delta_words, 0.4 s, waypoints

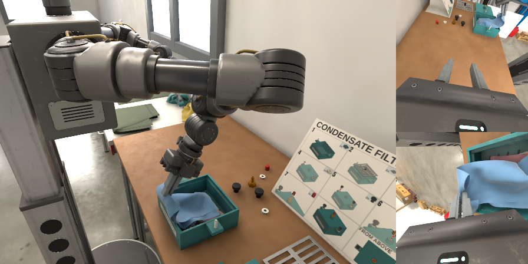R -90 501 553, -47 85 -25, 74 53 40, 4. L -64 439 1126, 33 53 -78, -92 -1 -40, 40. Base. Camera 1454, 0 48 88, 100 0 0

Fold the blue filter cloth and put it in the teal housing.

R left 3 down 3 near 2 tipaway 0 close 2 L right 0 B500500500
